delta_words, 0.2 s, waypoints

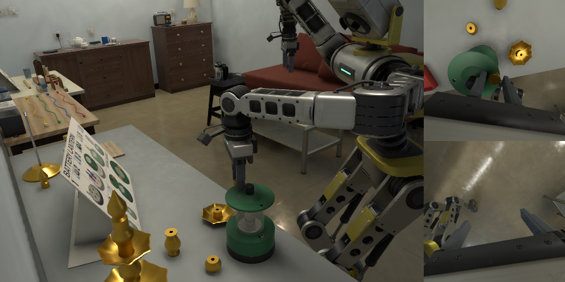R 335 339 1566, 0 100 0, -2 0 100, 110. L 42 435 730, 0 100 1, -15 -1 99, 35. Base. Camera 614, -2 41 91, 100 6 0

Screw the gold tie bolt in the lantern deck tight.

R right 1 near 1 L right 0 ccw 29 B501500500
